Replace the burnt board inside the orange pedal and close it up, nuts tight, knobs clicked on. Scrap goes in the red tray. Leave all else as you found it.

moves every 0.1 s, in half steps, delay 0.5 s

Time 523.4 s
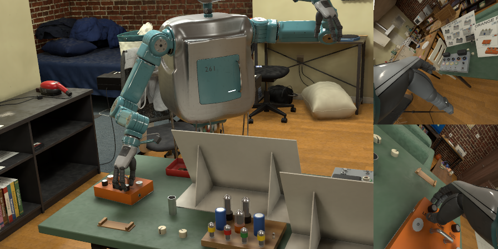C518 R433685658499600500447500415030t515525624i524569625m506570625e424642749 L626578740500600500459500591096t515512623i521394624m504394625e645582803

R484498475
R486504479
R492508486
R497512496
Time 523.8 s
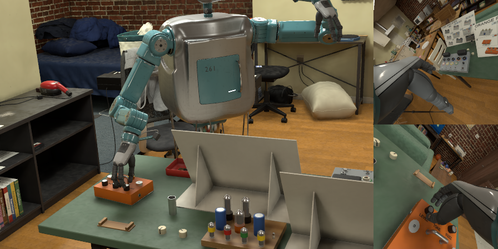C518 R433680657499600500447500415030t515525624i524569625m506570625e423641747 L626578740500600500459500591096t515512623i521394624m504394625e645582803

R500514500
R500518500
R500522500
R499522502
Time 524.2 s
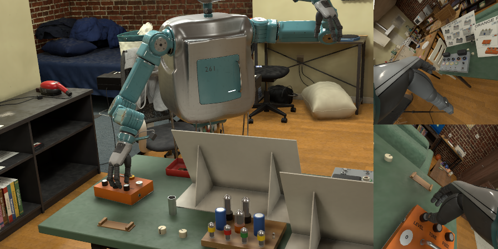C518 R430680653499600500447500415030t515525624i524569625m506570625e423640744 L626578740500600500459500591096t515512623i521394624m504394625e645582803

R498522504
R498522504
R498516504e495500504
R498506504
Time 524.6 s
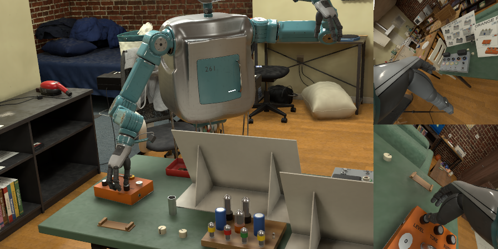C518 R430681652499600500447499415030t515524624i524569625m506570625e424640744 L626578741500600500459500591096t515512623i521394624m504394625e645582803

R500496504
R502488505
R507484513
R516490525
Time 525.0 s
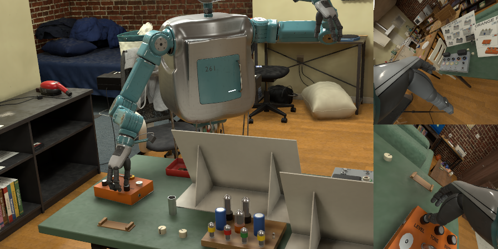C518 R430682652500600500447500415030t515524624i524569625m506570625e423640743 L626578741500600500459500591096t515512623i521394624m504394625e645582803

R519502528
R514514521
R506520510
R503524504
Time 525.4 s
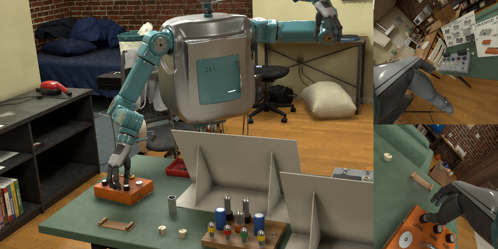C518 R430680654499600500447500415030t515524624i524569625m506570625e422640744 L626578740500600500459500591096t515512623i521394624m504394625e645582803

R500522500
R500514500
hold
hold
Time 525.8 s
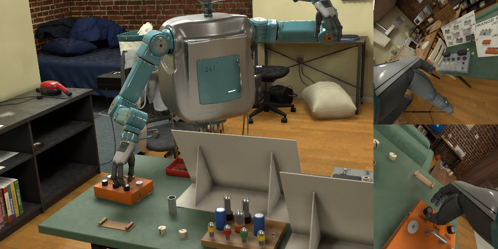C518 R433682658499600500447500415030t515524624i524569625m506570625e423642748 L626578740500600500459500591096t515512623i521394624m504394625e645582803

hold
Rt500505500i500496500m500495500
Ri500491500m500490500
Rt500505500m501493500
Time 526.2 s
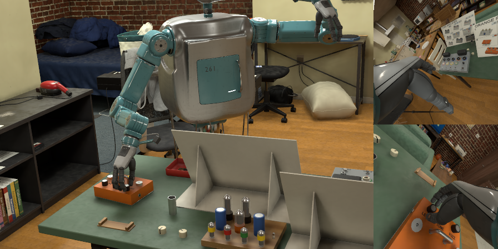C518 R433685658499600500447500415030t515524624i524569625m506570625e424642749 L626578740500600500459500591096t515512623i521394624m504394625e645582803

Rt500504500i499496500m500495500
Rt500504500i499501500m501500500
Rt500501500i499499500m500499500
Rt500505498i500496499m500497498
Rt500507498i500494499m499495498
hold
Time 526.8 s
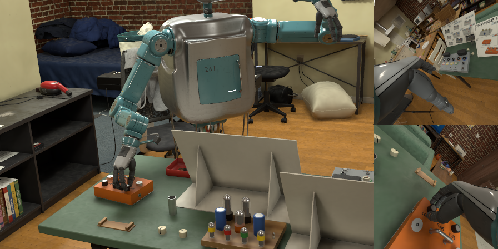C518 R433685658499600500447500415018t515529624i524562625m506562625e424642749 L626578740500600500459500591096t515512623i521394624m504394625e645582803

R500498500t500507498i499495499m500495499
R500496500m500496499
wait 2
Rt501509498i499495498m500495498
Rt501510498i499494498
Rt501511497m500494498
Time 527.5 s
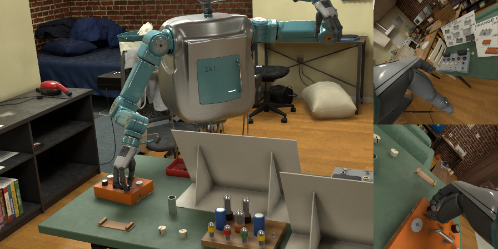C518 R433685658499600500447500415015t515531624i524561626m506561625e424642749 L626578740500600500459500591096t515512623i521394624m504394625e645582803

hold
hold
R500496500
hold
R500494500
hold
R500496500
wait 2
Rt500505499i499497499m500497499
R500498500500498500500t500499500i500499500m500499500
Ri500501500m500501500
R500496500500502500500t500499500i500502500m500502500
R502490501t500499500i500503500m500503500
R502482501t500498500i500503500m500503500
R499466502t500492500i500509500m500509500
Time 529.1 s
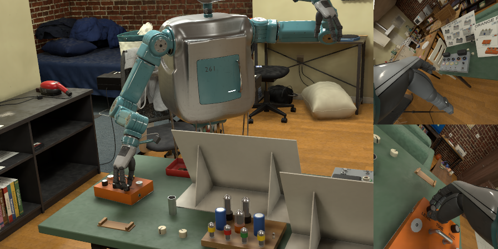C518 R433684658499600500447500415016t515530625i524561625m506561626e423642749 L626578740500600500459500591096t515512623i521394624m504394625e645582803

R500450500t500489500i500512500m500512499
R500436500t500492500
R502424501e482480479
R499416502m500501500
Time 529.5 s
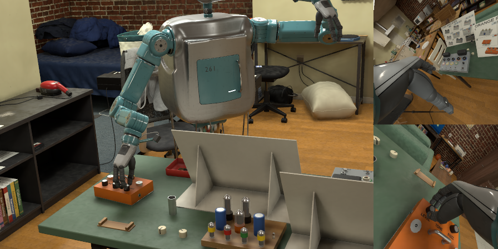C518 R433683658499600500447499415020t515528625i524563626m507564626e424642748 L626578740500600500459500591096t515512623i521394624m504394625e645582803

R492418507
R471438528i499500500
R448460549
R433482564
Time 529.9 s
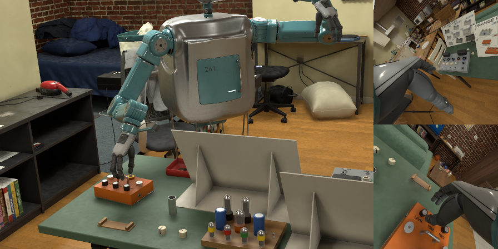C518 R433669658499600500447499415042t515519625i524575626m507575625e421639745 L626578740500600500459500591096t515512623i521394624m504394625e645582803

R428494570
R427500572
R425500571
R426500569
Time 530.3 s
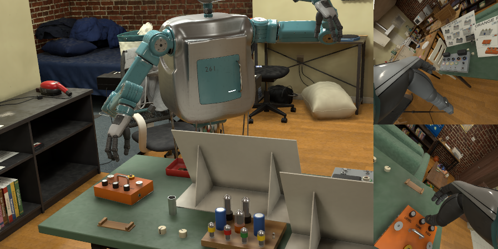C518 R427655664499600500447499415043t515518625i524576626m507575625e415636747 L626578740500600500459500591096t515512623i521394624m504394625e645582803

R431500565
R447500551
R466500534
R482500515
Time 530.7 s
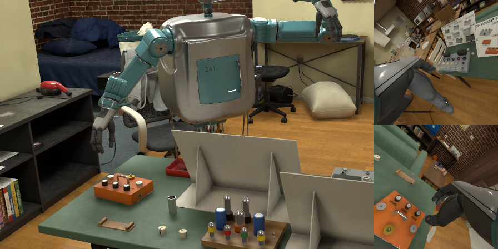C518 R411654679499600500447499415043t515518625i523576626m507575625e411636765 L626578740500600500459500591096t515512623i521394624m504394625e645582803

R493500505
hold
hold
hold
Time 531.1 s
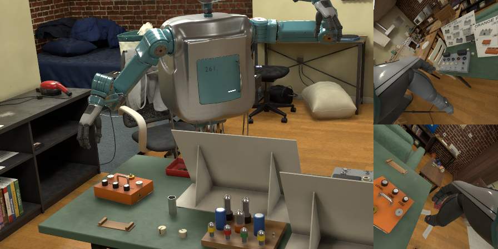C518 R400654690499600500447500415043t515518625i523576626m507575625e411635778 L626578740500600500459500591096t515512623i521394624m504394625e645582803

hold
hold
hold
hold
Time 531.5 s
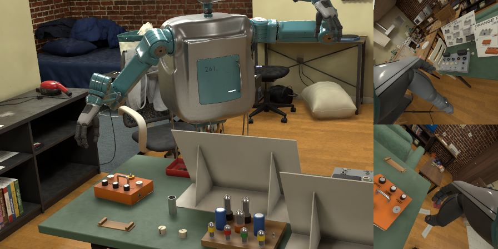C518 R399654691499600500447500415043t515518625i523576626m507575625e411635778 L626578740500600500459500591096t515512623i521394624m504394625e645582803

hold
hold
hold
hold
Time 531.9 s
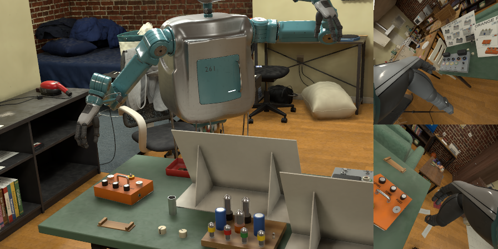C518 R399654691499600500447500415043t515518625i523576626m507575625e411635778 L626578740500600500459500591096t515512623i521394624m504394625e645582803

hold
hold
hold
hold
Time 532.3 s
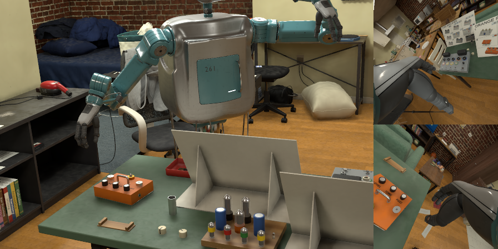C518 R399654691499600500447500415043t515518625i523576626m507575625e411635778 L626578740500600500459500591096t515512623i521394624m504394625e645582803

done
